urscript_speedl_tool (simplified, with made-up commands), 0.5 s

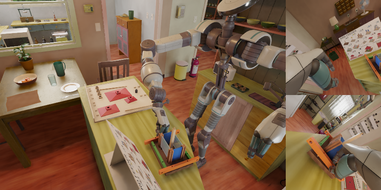R 107 765 689, -28 92 -27, 40 -14 -90, 0, tips 29 57 150, 30 85 155, 8 54 93. L 405 474 364, 0 100 0, 77 0 63, 15, tips 21 -33 153, 23 -83 155, 8 -54 93. Base. Camera 822, 1 56 83, 100 -2 0

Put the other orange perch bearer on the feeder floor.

right: speedl(in_tool([0.005, -0.003, 0.008, 0.00, -0.04, 0.01]), a=5)
right: rq_move(255)
right: set_thumb([0.000, -0.013, 0.007])
right: set_index([0.002, 0.008, 0.004])
right: set_middle([0.000, 0.000, 0.000])
left: speedl(in_tool([0.000, 0.000, 0.000, 0.00, 0.00, 0.00]), a=5)
left: rq_move(224)
left: set_thumb([0.000, 0.000, 0.000])
left: set_index([0.000, 0.000, 0.000])
left: set_middle([0.000, 0.000, 0.000])
set_base([0.000, 0.000, 0.000])
